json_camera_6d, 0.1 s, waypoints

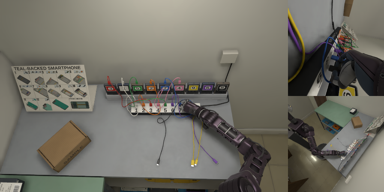R 248 41 1338, 4 -46 89, -100 -8 0, 4, tips 13 28 90, 15 51 93, 6 37 54, -8 36 48, -18 35 43. Base. Camera 1240, -8 -52 -85
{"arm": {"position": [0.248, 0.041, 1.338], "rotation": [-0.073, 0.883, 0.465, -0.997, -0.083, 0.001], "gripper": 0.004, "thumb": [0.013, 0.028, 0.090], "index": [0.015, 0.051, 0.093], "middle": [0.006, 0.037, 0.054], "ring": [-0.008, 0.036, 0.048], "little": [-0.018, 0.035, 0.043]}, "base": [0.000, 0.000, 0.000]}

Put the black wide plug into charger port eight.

{"arm": {"position": [0.251, 0.044, 1.343], "rotation": [-0.081, 0.881, 0.466, -0.996, -0.087, -0.007], "gripper": 0.000, "thumb": [0.020, 0.057, 0.066], "index": [0.023, 0.022, 0.063], "middle": [0.006, 0.037, 0.052], "ring": [-0.008, 0.036, 0.048], "little": [-0.018, 0.035, 0.043]}, "base": [0.000, 0.000, 0.001]}
